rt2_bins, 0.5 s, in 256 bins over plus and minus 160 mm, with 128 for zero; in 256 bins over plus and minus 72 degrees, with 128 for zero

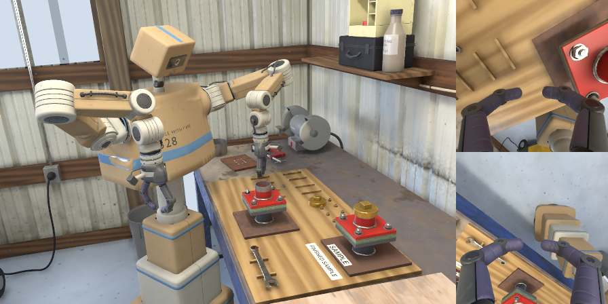R 301 -303 242, 0 1 -100, -100 0 0, 24, tips 0 -21 130, 0 20 130. L 270 255 142, 0 -1 -100, 41 -91 1, 28, tips 0 23 130, 0 -22 130. Base. Camera 1109 -952 740, -61 73 -32, 78 62 -7

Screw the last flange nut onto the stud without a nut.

0 128 128 128 128 128 128 205 128 128 128 128 128 128 117 221 87 128 127 162 198 128 128 128 128 128 128 128 128 128
